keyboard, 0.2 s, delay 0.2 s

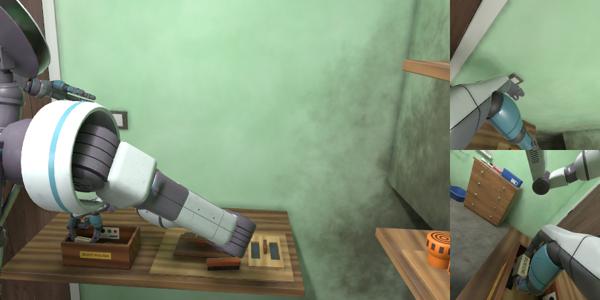R -481 717 1237, -16 99 4, -98 -16 6, 31, tips 22 22 153, 22 91 155, 9 55 80. L -530 253 1499, 98 20 -2, 5 -34 -94, 119, tips 21 14 152, 30 -130 154, 6 -130 154. Camera 811, 1 29 96, 100 -3 0

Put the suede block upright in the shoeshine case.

R> f11 x15
